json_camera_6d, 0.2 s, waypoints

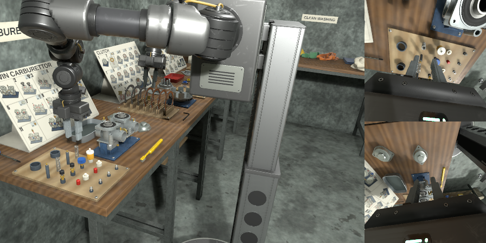R -142 -158 1294, -14 99 7, 97 15 -18, 28. L -366 46 1015, -6 92 40, 93 20 -31, 32. Base. Camera 1428, 6 -92 -40
{"right": {"position": [-0.142, -0.158, 1.294], "rotation": [0.193, -0.041, 0.980, 0.971, 0.150, -0.185], "gripper": 0.028}, "left": {"position": [-0.366, 0.046, 1.015], "rotation": [0.361, -0.351, 0.864, 0.931, 0.197, -0.309], "gripper": 0.032}, "base": [0.000, 0.000, 0.000]}

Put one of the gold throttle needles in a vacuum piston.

{"right": {"position": [-0.142, -0.158, 1.294], "rotation": [0.193, -0.041, 0.980, 0.971, 0.150, -0.184], "gripper": 0.028}, "left": {"position": [-0.384, 0.078, 1.004], "rotation": [0.360, -0.350, 0.865, 0.931, 0.199, -0.307], "gripper": 0.032}, "base": [0.000, 0.000, 0.000]}
